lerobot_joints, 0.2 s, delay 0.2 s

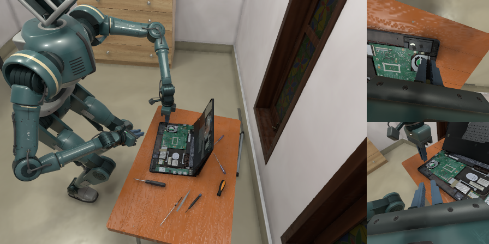R joints 1 41 -47 114 -129 24 -26, 352 -38 131, 42 77 -47, 88 -48 0, 14. L joints 81 25 -126 85 -96 50 -113, 445 150 67, -1 1 -100, -3 100 1, 9. Torso joints 250. Base. Camera 685 -828 1069, -11 70 -71, 98 20 5
{"right_j1.pos": 1.5, "right_j2.pos": 41.2, "right_j3.pos": -46.9, "right_j4.pos": 114.0, "right_j5.pos": -128.5, "right_j6.pos": 23.7, "right_j7.pos": -26.4, "right_grip.pos": 13, "left_j1.pos": 81.3, "left_j2.pos": 25.1, "left_j3.pos": -126.4, "left_j4.pos": 85.3, "left_j5.pos": -96.1, "left_j6.pos": 50.4, "left_j7.pos": -113.0, "left_grip.pos": 8, "t1.pos": 250.1, "forward.pos": 0.0, "left.pos": 0.0, "turn_left.pos": 0.0}

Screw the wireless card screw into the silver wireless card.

{"right_j1.pos": 1.5, "right_j2.pos": 41.1, "right_j3.pos": -46.9, "right_j4.pos": 114.0, "right_j5.pos": -128.5, "right_j6.pos": 23.8, "right_j7.pos": -26.4, "right_grip.pos": 13, "left_j1.pos": 81.0, "left_j2.pos": 24.8, "left_j3.pos": -126.7, "left_j4.pos": 84.9, "left_j5.pos": -96.4, "left_j6.pos": 50.0, "left_j7.pos": -118.3, "left_grip.pos": 0, "t1.pos": 249.6, "forward.pos": -0.1, "left.pos": 0.0, "turn_left.pos": 0.0}
